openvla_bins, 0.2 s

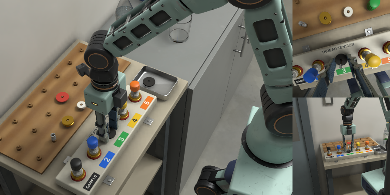R -99 82 1130, -2 65 76, 47 -66 58, 37. Camera 961, 1 -65 -76

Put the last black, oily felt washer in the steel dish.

128 119 118 128 128 128 56
